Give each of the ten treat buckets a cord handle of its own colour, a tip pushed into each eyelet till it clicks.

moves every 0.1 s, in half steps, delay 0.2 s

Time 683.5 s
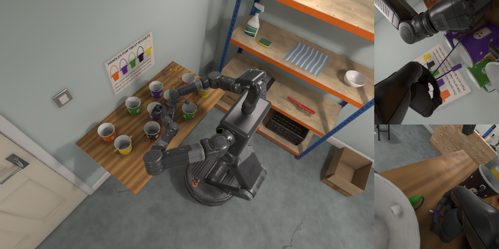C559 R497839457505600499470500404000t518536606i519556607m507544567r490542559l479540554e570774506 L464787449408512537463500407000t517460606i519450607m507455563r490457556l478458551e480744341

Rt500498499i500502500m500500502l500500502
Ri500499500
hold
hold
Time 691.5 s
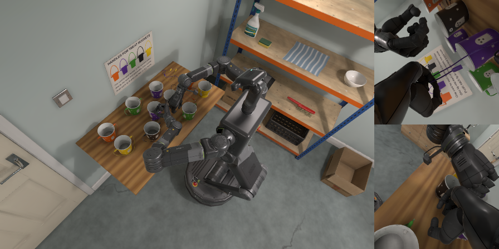C559 R505804460504600497440500420011t518528606i518566607m507543574r490540566l479539560e582754523 L468787450408512537463500407000t517460606i519450607m507455563r490457556l478458551e479745344

hold
hold
hold
hold
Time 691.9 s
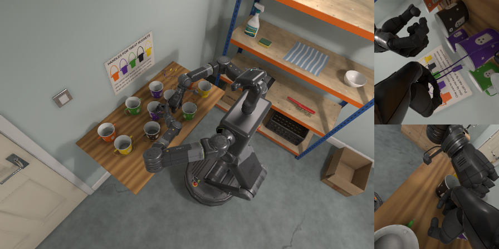C559 R505804460504600497440500420011t518528606i518566607m507543574r490540566l479539560e582754523 L468787450408512537463500407000t517460606i519450607m507455563r490457556l478458551e479745344

hold
hold
hold
hold
hold
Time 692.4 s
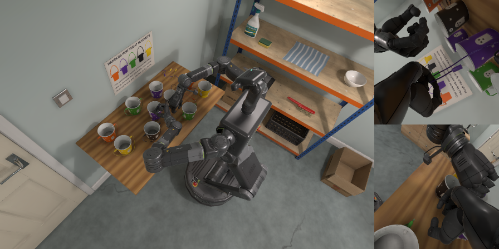C559 R505804460504600497440500420011t518528606i518566607m507543574r490540566l479539560e582754523 L468787450408512537463500407000t517460606i519450607m507455563r490457556l478458551e479745344

hold
hold
hold
hold
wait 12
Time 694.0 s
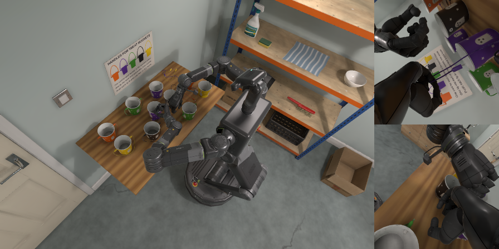C559 R505804460504600497440500420011t518528606i518566607m507543574r490540566l479539560e582754523 L468787450408512537463500407000t517460606i519450607m507455563r490457556l478458551e479745344

hold
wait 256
R496502506
R488506512
R476512522
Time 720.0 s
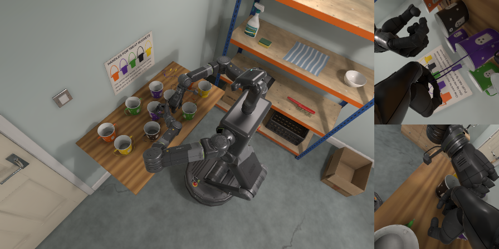C559 R505804460504600497440500420011t518528606i518566607m507543574r490540566l479539560e582754523 L468787450408512537463500407000t517460606i519450607m507455563r490457556l478458551e479745344

R469516531
R463518535
R465518535e482508486
R472514526e484504488
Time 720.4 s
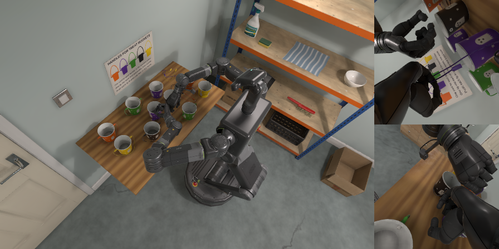C559 R500807464504600497440500420011t518528606i518566607m507543574r490540566l479539560e580756521 L468787450408512537463500407000t517460606i519450607m507455563r490457556l478458551e479745344

R480508520
hold
R498500504
hold
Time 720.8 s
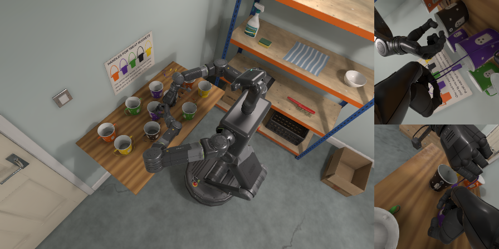C559 R494810470504600497440500420011t518528606i518566607m507543574r490540566l479539560e577757519 L468787450408512537463500407000t517460606i519450607m507455563r490457556l478458551e479745344

hold
hold
hold
hold
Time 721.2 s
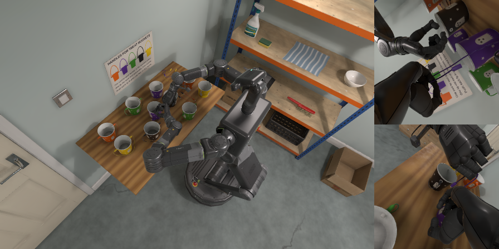C559 R494810470504600497440500420011t518528606i518566607m507543574r490540566l479539560e576758518 L468787450408512537463500407000t517460606i519450607m507455563r490457556l478458551e479745344

hold
hold
hold
hold
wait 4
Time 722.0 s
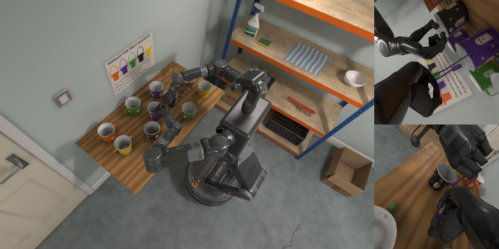C559 R494810470504600497440500420011t518528606i518566607m507543574r490540566l479539560e576758518 L468787450408512537463500407000t517460606i519450607m507455563r490457556l478458551e479745344

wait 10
R506494500 L504494500
R508488502 L504488500
R510478506 L504482498
R512472508 L506476496e502484496
R516466508 L506470494
R520462510 L508466492
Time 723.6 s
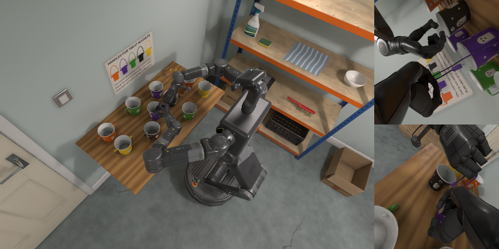C559 R495808471504600497440500420011t518528606i518566607m507543574r490540566l479539560e577757519 L469785450408512537463500407000t517460606i519450607m507455563r490457556l478458551e479744344

R520458512500502502500 L508466494
R520458512502502504500 L506464494
R520460512508502508500 L506460496
R520460510514502512500 L506456496
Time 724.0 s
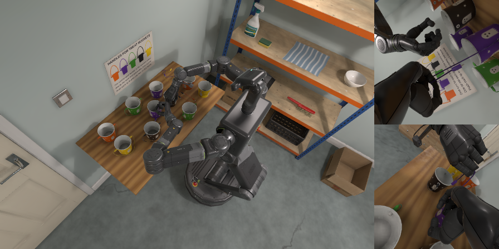C559 R498800473503600497440500420011t518528606i518566607m507543574r490540566l479539560e580754522 L469779449408512537463500407000t517460606i519450607m507455563r490457556l478458551e480740341

R518462510520504518500e528462520 L506452498e504470492
R518464512522504524500e530460519 L504450500
R518466512524506528500 L502450502
R520466512526506528500 L504450502
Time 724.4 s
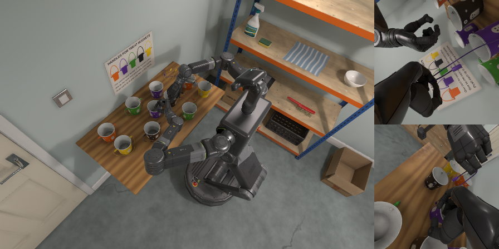C559 R501793475493599508438502422011t518528606i518566607m507543574r490540566l479539560e585748526 L470770448408512537462500407000t517460606i519450607m507455563r490457556l478458551e481736339

R520466510528506528500 L504448502
R518464510528506528500 L502448500
R518466510526506528500 L502448500
R516468512526506528500 L504448502e508466494
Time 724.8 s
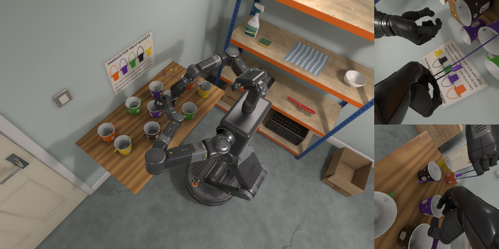C559 R503786478476593527434504425011t518528606i518566607m507543574r490540566l479539560e592741529 L470761448408512537462500407000t517460606i519450607m507455563r490457556l478458551e482731337

R514470506526504528500 L504448504
R508474500528504528500 L504448506
R498482486528506528500 L504448510500498500500
R486490472528506528500 L506450516500496500500
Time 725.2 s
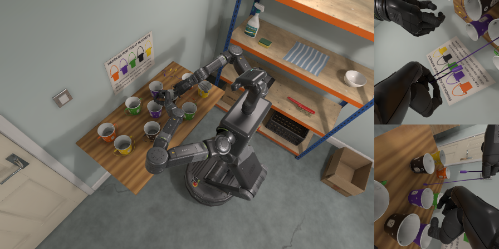C559 R505780481460581544431505428011t518528606i518566607m507543574r490540566l479539560e597738531 L470751449408512537462500407000t517460606i519450607m507455563r490457556l478458551e483725336

R475498458529506530500e438514471 L506450522500494500500
R467504451527506530500 L506452526500492502500
R463506443527506530500 L506450528500492502500
R461508441528506528500 L509450530500492500500
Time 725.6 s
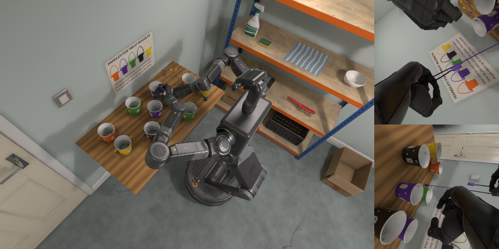C559 R501778476449562560427505432011t518528606i518566607m507543574r490540566l479539560e590740528 L471741452407512535465500406000t517460606i519450607m507455563r490457556l478458551e484718339

R461508441528506528500 L509450530500494500500e511454540
R461508443529506530500 L508450528500492500500
R467506449524504528500e435522437 L508456526500494500500
R471504454520504522500 L508460522500494500500
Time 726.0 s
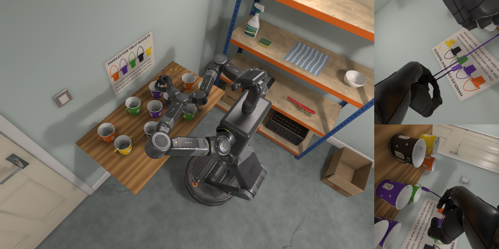C559 R493779465442539572423503436011t518528606i518566607m507543574r490540566l479539560e573746518 L472732458405512530470500405000t517460606i519450607m507455563r490457556l478458551e485710347

R479502468516502516500 L506472516
R488502478510502512500 L506480512
R496500490506500506500
L506494504
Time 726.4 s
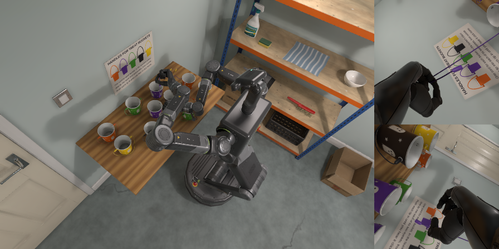C559 R487780457440521577421501438011t518528606i518566607m507543574r490540566l479539560e562750506 L472726461404513526474500404000t517460606i519450607m507455563r490457556l478458551e487704353

hold
hold
hold
hold
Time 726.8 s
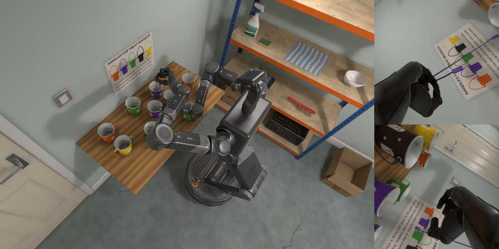C559 R486780456439519577421500438011t518528606i518566607m507543574r490540566l479539560e561751505 L473725462404512526473500404000t517460606i519450607m507455563r490457556l478458551e487703354

hold
hold
hold
hold
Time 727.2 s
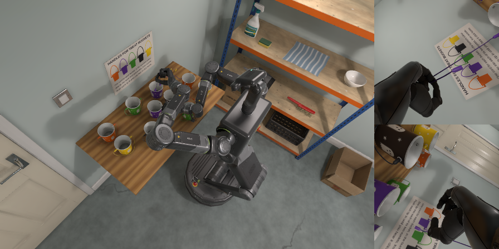C559 R486780456439519577421500438011t518528606i518566607m507543574r490540566l479539560e561751505 L472725462404512526473500404000t517460606i519450607m507455563r490457556l478458551e487703354

hold
hold
hold
hold
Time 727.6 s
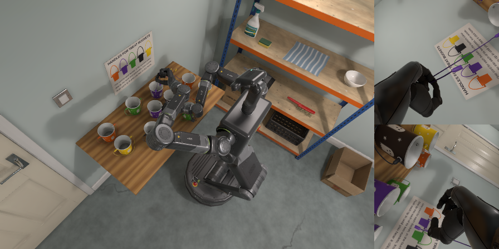C559 R486780456439519577421500438011t518528606i518566607m507543574r490540566l479539560e561751505 L472725462404512526473500404000t517460606i519450607m507455563r490457556l478458551e487703354

hold
hold
hold
hold
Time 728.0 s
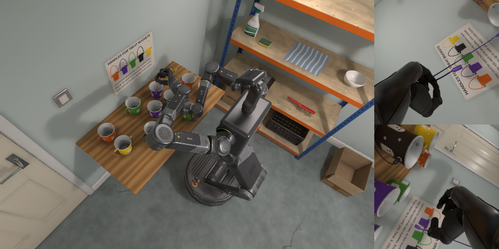C559 R486780456439519577421500438011t518528606i518566607m507543574r490540566l479539560e561751505 L472725462404512526473500404000t517460606i519450607m507455563r490457556l478458551e487703354

hold
hold
hold
hold
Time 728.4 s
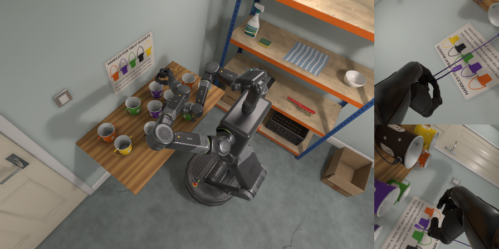C559 R486780456439519577421500438011t518528606i518566607m507543574r490540566l479539560e561751505 L472725462404512526473500404000t517460606i519450607m507455563r490457556l478458551e487703354

hold
hold
hold
hold
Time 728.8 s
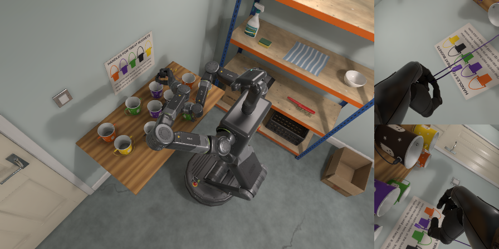C559 R486780456439519577421500438011t518528606i518566607m507543574r490540566l479539560e561751505 L472725462404512526473500404000t517460606i519450607m507455563r490457556l478458551e487703354

hold
hold
hold
hold
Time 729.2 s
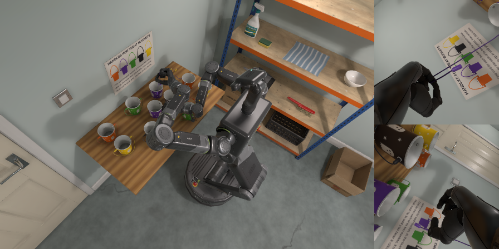C559 R486780456439519577421500438011t518528606i518566607m507543574r490540566l479539560e561751505 L472725462404512526473500404000t517460606i519450607m507455563r490457556l478458551e487703354

hold
hold
hold
hold
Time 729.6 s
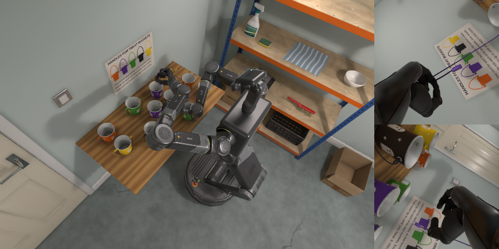C559 R486780456439519577421500438011t518528606i518566607m507543574r490540566l479539560e561751505 L472725462404512526473500404000t517460606i519450607m507455563r490457556l478458551e487703354

hold
hold
hold
hold
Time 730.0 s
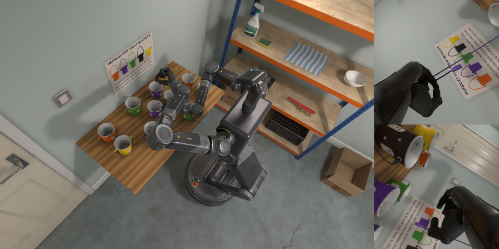C559 R486780456439519577421500438011t518528606i518566607m507543574r490540566l479539560e561751505 L472725462404512526473500404000t517460606i519450607m507455563r490457556l478458551e487703354

hold
hold
hold
hold
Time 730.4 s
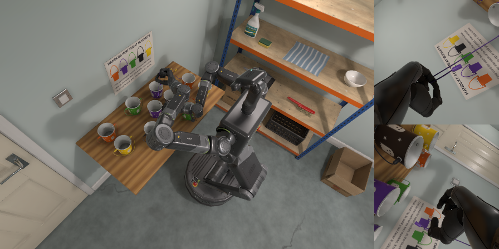C559 R486780456439519577421500438011t518528606i518566607m507543574r490540566l479539560e561751505 L472725462404512526473500404000t517460606i519450607m507455563r490457556l478458551e487703354

hold
hold
hold
hold
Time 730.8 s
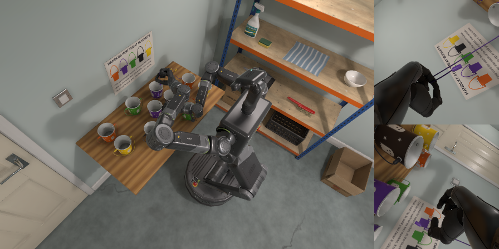C559 R486780456439519577421500438011t518528606i518566607m507543574r490540566l479539560e561751505 L472725462404512526473500404000t517460606i519450607m507455563r490457556l478458551e487703354

hold
hold
hold
hold
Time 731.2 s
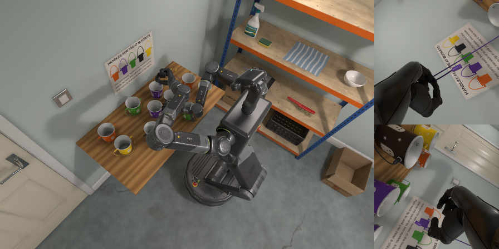C559 R486780456439519577421500438011t518528606i518566607m507543574r490540566l479539560e561751505 L472725462404512526473500404000t517460606i519450607m507455563r490457556l478458551e487703354

hold
hold
hold
hold
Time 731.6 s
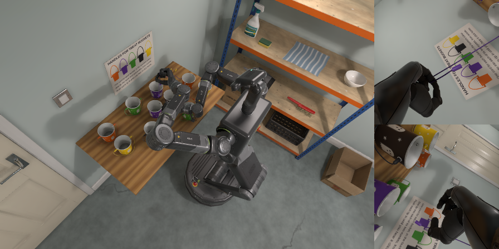C559 R486780456439519577421500438011t518528606i518566607m507543574r490540566l479539560e561751505 L472725462404512526473500404000t517460606i519450607m507455563r490457556l478458551e487703354

hold
hold
hold
hold
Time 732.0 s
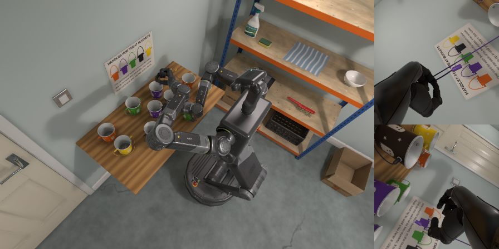C559 R486780456439519577421500438011t518528606i518566607m507543574r490540566l479539560e561751505 L472725462404512526473500404000t517460606i519450607m507455563r490457556l478458551e487703354

hold
hold
hold
hold
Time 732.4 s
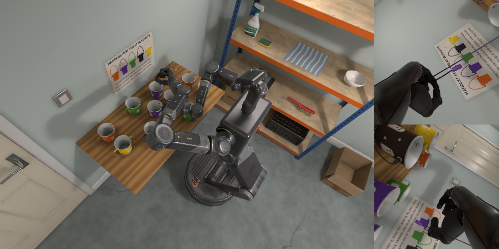C559 R486780456439519577421500438011t518528606i518566607m507543574r490540566l479539560e561751505 L472725462404512526473500404000t517460606i519450607m507455563r490457556l478458551e487703354

hold
hold
hold
hold
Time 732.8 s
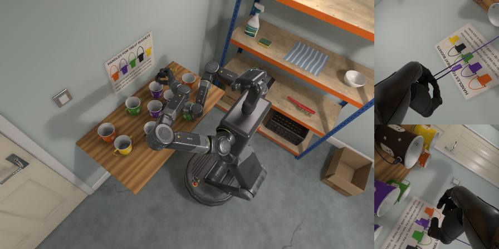C559 R486780456439519577421500438011t518528606i518566607m507543574r490540566l479539560e561751505 L472725462404512526473500404000t517460606i519450607m507455563r490457556l478458551e487703354

hold
hold
hold
hold
